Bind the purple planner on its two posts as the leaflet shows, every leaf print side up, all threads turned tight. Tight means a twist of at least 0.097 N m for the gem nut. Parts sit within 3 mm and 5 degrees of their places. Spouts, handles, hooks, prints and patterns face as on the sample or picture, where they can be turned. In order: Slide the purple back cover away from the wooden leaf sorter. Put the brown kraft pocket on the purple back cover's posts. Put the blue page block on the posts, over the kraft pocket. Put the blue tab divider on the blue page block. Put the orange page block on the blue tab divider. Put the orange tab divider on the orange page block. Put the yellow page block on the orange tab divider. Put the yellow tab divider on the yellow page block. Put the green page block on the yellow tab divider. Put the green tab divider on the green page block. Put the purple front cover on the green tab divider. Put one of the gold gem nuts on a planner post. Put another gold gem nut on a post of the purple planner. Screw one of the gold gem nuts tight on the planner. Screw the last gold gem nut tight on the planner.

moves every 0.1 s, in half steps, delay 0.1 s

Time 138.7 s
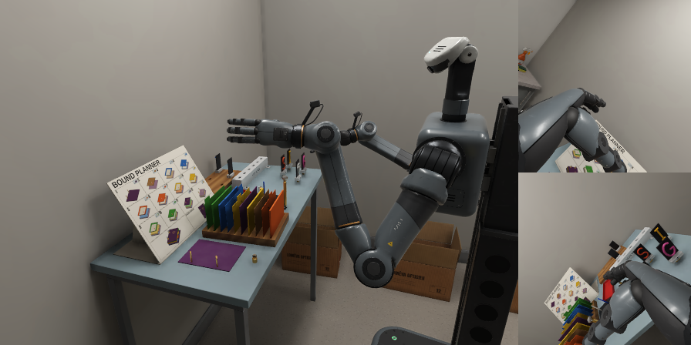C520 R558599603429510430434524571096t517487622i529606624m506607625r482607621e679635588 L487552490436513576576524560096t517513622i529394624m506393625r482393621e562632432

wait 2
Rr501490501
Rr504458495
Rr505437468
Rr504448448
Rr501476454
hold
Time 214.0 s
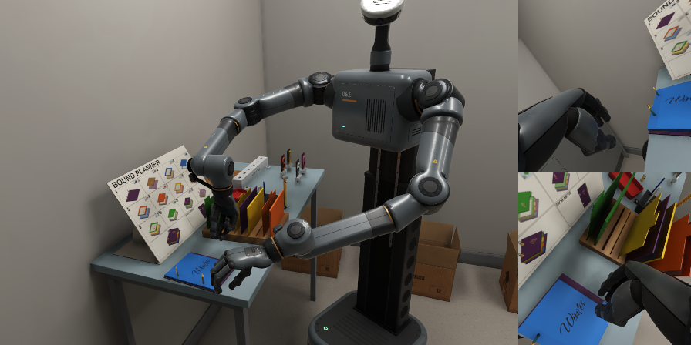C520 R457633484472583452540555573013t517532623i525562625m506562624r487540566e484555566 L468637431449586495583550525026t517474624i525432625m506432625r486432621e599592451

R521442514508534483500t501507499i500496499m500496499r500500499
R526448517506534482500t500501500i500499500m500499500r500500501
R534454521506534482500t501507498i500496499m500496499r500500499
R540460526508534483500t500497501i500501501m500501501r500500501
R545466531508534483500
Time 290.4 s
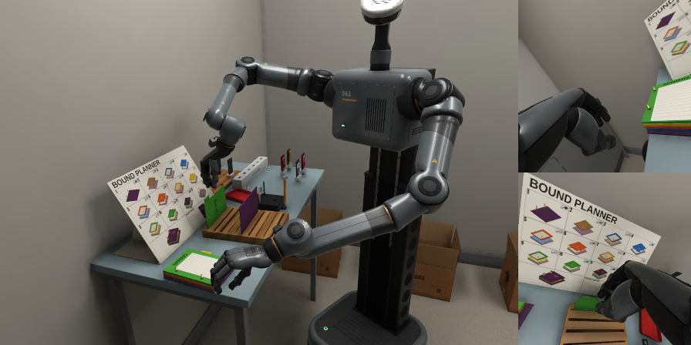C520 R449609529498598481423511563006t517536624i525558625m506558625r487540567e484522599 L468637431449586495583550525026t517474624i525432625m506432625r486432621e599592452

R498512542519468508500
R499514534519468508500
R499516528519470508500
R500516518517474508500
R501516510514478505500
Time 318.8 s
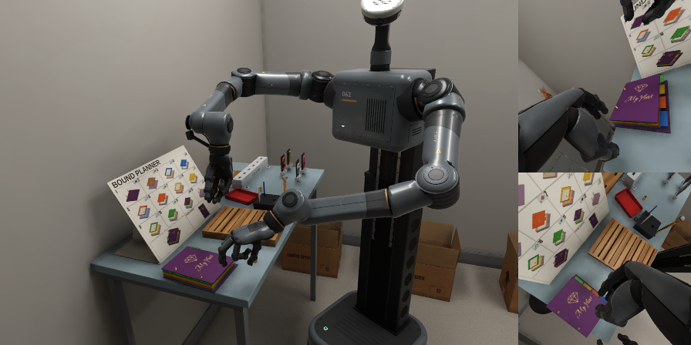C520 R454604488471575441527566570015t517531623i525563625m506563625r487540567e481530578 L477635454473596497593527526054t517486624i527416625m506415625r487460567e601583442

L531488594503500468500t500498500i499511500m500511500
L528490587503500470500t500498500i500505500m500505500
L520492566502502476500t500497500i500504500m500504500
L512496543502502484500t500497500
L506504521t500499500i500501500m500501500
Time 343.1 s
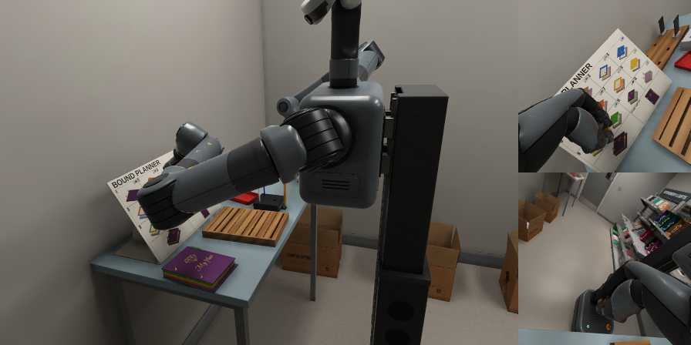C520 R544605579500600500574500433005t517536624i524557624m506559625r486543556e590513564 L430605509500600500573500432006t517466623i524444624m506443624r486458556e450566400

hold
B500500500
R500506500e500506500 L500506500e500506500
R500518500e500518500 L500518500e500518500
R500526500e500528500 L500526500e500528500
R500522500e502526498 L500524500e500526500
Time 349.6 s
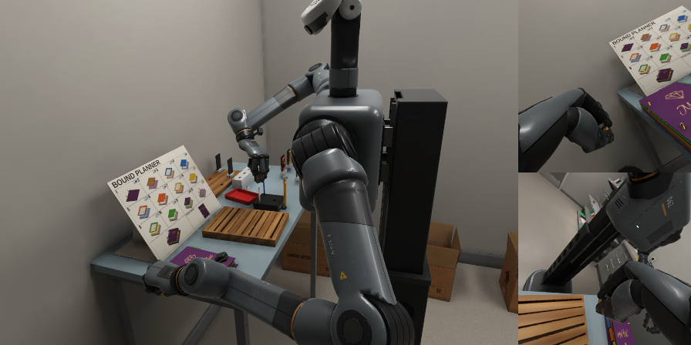C520 R489605522495598482555488417005t516535624i524556624m506558625r486543556e552530579 L430639428470588538584543466006t517467623i524446623m506443624r486458556e533594346

R423512422500512496500
R423514422502510496500
R421516422504510496500
R421516422506510497500
R423518422506512497500
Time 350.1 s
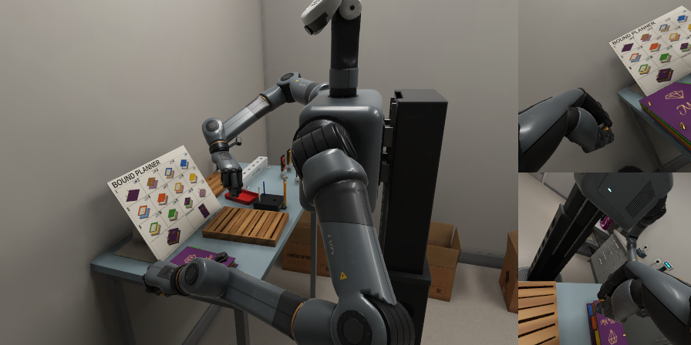C520 R468608501498599484546487412005t516535624i524556624m506558625r486543556e525537575 L430639428470588537584543466006t517467623i524446623m506443624r486458556e533594346

R423520422506512497500
R423522424508510499500
R423524424508510499500
R425526424508510499500 Lt502483494i500507497m500508496
R425530422510512501500
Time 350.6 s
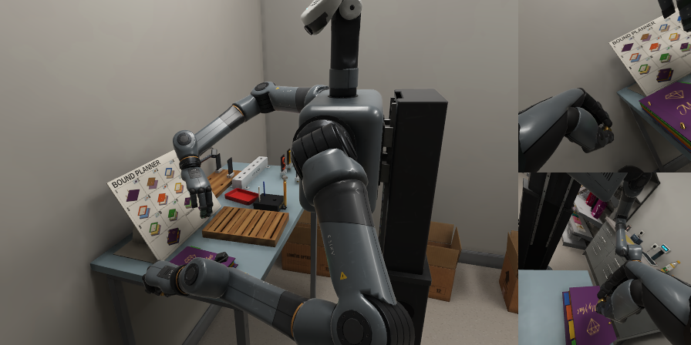C520 R448614481502600491536491407005t516535624i524556624m506558625r486543556e501543560 L430639428470588537584543466006t517467623i524446623m506443624r486458556e533594346

R425532424510512503500e436514413
R429536429510510503500
R436538435510508503500
R451534451508506505500
R467526471504504504500
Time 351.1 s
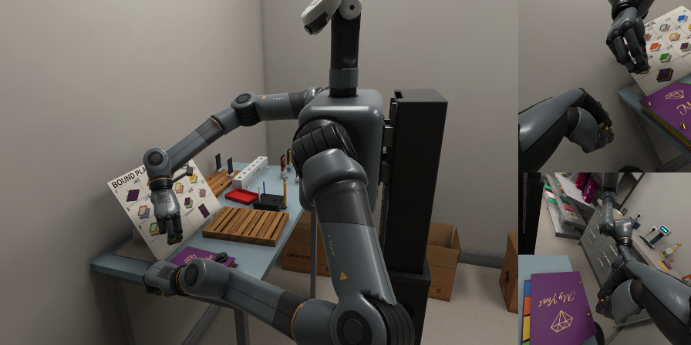C520 R430623462502600499528498404005t516535624i524556624m506558625r486543556e485548536 L430639428470588538584543466006t517466623i524445624m506443624r486458556e533594346

R483520488
R494512497500502502500
R500506500
R500504502
hold
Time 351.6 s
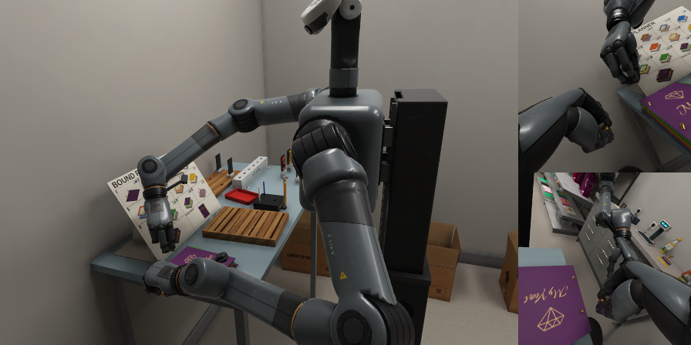C520 R427627459500600499527499404005t516535624i524556624m506558625r486543556e483552530 L430639428470588538584543466006t517466623i524445624m506443624r486458556e533594346

hold
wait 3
Rt502518494
R502500502
hold
hold
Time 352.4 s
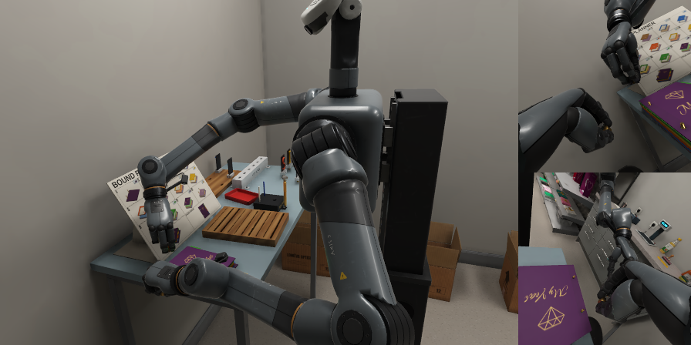C520 R427627459500600500527500404005t517535624i524556624m506558625r486543556e483552530 L430639428470588538584543466006t517466623i524445624m506443624r486458556e533594346

hold
R504508502
R507516507
R511524511
R511524511
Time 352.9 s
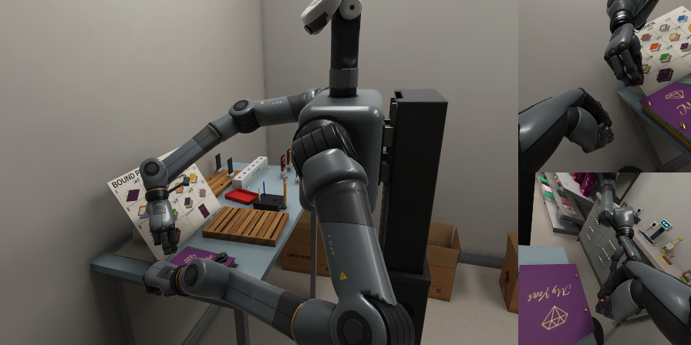C520 R428629460500600500526499404005t517535624i524556624m506558625r486543556e483553531 L430639428470588538584543466006t517466623i524445624m506443624r486458556e533594346

R505520507
R502512502
R500508500
R500504500
hold
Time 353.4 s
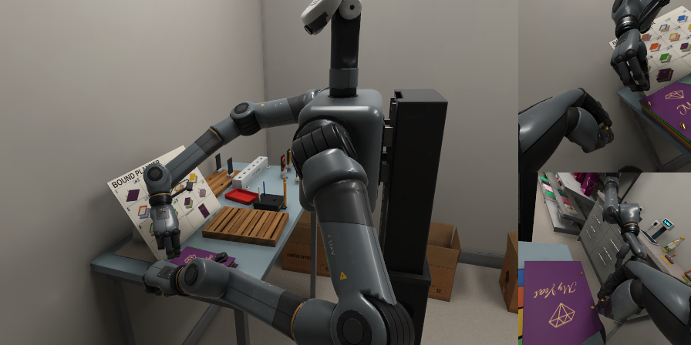C520 R429633462500600500527500404005t517535624i524556624m506558625r486543556e484555532 L430639428470588538584543466006t517466623i524445624m506443624r486458556e533594346

hold
hold
R500504500
R500510500
R500518498
R502524498
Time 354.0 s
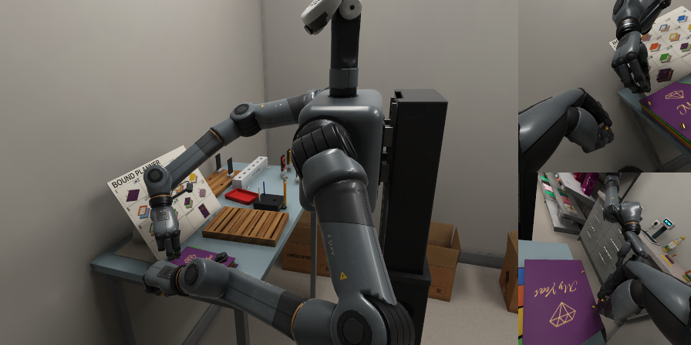C520 R429635462500600500526500404005t517535624i524556624m506558625r486543556e484556532 L430639428470588538584543466006t517466623i524445624m506443624r486458556e533594346

R502524498
R500522500
R500516500
R500512500
R500508500
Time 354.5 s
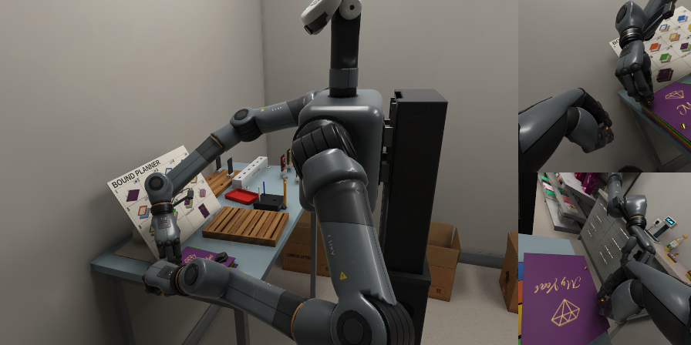C520 R429641461500600500527500404005t517535624i524556624m506558625r486543556e484560530 L430639428470588538584543466006t517466623i524445624m506443624r486458556e533594346

R500506500
R500506498
R500508496
R500506498
R500508500
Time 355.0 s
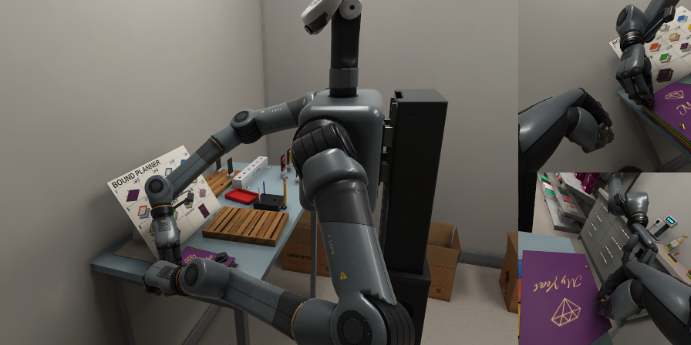C520 R429642461500600499526499404005t517535624i524556624m506557625r486543556e484561529 L430639428470588538584543466006t517466623i524445624m506443624r486458556e533594346

Li500507498m500510496
R500502502
hold
hold
R500502500t501509497i500496499m500494497
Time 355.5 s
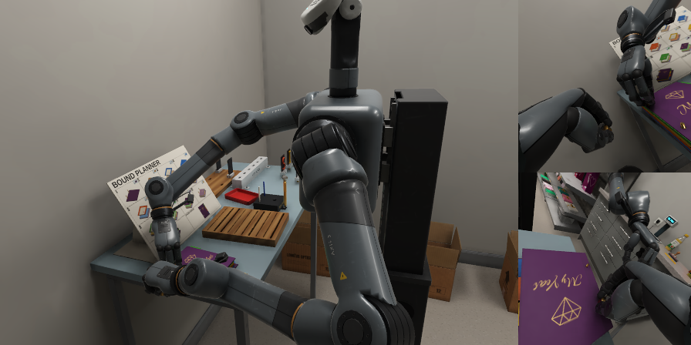C520 R429643461500600500527500404005t517535624i524556624m506557625r486543556e484562528 L430639428470588538584543466006t517466623i524444624m506443625r486458556e533594346

Rt500501500i500499500m500499500
Rt500499500i500501500m500501500
Rt500499500i500501500m500502500
Rt500498500i500502500
Rt500498500i500503500m500502500
Rt500492499i501509499m500508499r500498504
Ri501511499m500510499r500499505
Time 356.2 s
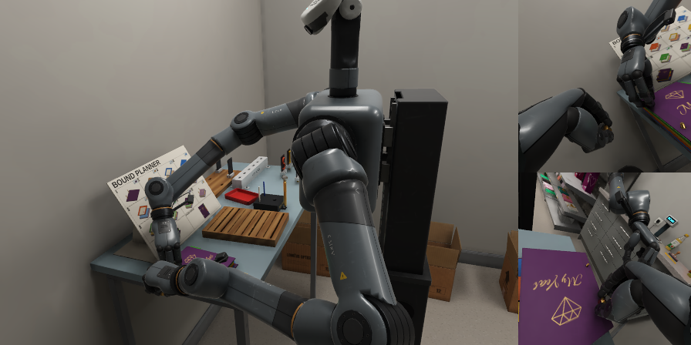C520 R429644461500600500526500404012t517532624i525560625m506561625r486543556e484562528 L430639428470588538584543466006t517466623i524444624m506443625r486458556e533594346

Ri501507500m500507499r500499505
Rt500498500i500502501m500502500r500499506
Rr500499505
Rr500499504
Rm500499500
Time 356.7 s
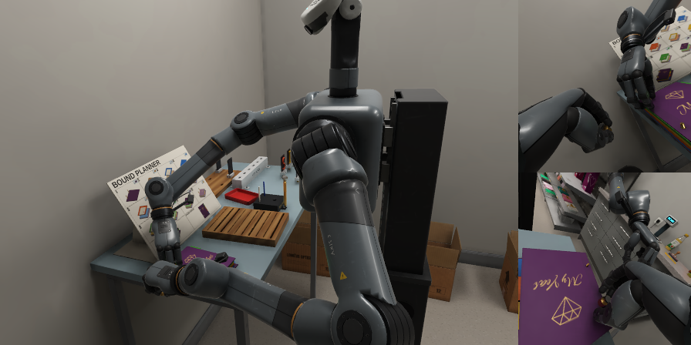C520 R429644461500600500526500404027t517525624i525569625m506569624r487541564e484562528 L430639428470588538584543466006t517466623i524444624m506443625r486458556e533594346

Rr500500501
R500496500r500500501
R500486500
R500470500
R500454502
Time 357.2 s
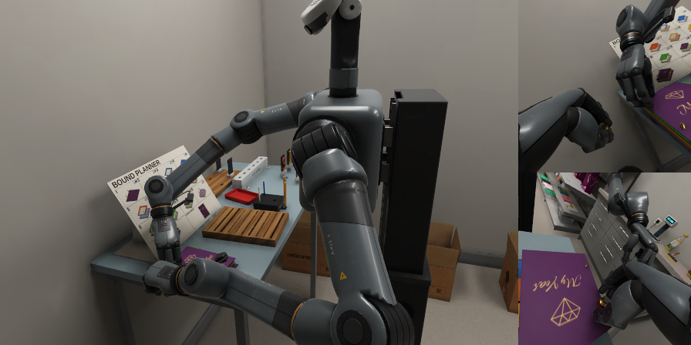C520 R429642461500600500526500404026t517525624i525568625m506568624r487540567e484561528 L430639428470588538584543466006t517466623i524444624m506443625r486458556e533594346

R502454502
R502466500
R500478500
hold
Lt502485495m500510494
